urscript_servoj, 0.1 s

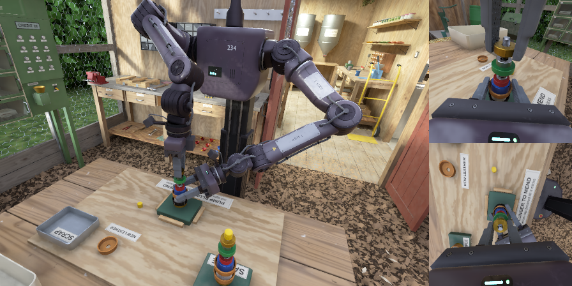R joints 111 -8 -127 73 -56 31 -115, 514 59 174, 0 0 -100, -94 -34 0, 29. L joints 39 53 -88 103 15 -6 54, 517 54 89, 67 -66 -35, -70 -71 1, 48. Torso joints 832. Base. Camera 949 387 540, -80 -40 -45, -47 88 5
servoj([1.9314, -0.1483, -2.2232, 1.2753, -0.9695, 0.5334, -2.0145]) # right
rq_move(188) # right
servoj([0.6813, 0.9215, -1.5291, 1.7983, 0.2678, -0.1106, 0.9423]) # left
rq_move(144) # left
set_torso([0.832])
set_base([0.000, 0.000, 0.0000])

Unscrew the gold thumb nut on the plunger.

servoj([1.9591, -0.1611, -2.2664, 1.2938, -0.9132, 0.5632, -2.4469]) # right
rq_move(209) # right
servoj([0.6803, 0.9201, -1.5295, 1.7957, 0.2695, -0.1089, 0.9416]) # left
rq_move(160) # left
set_torso([0.833])
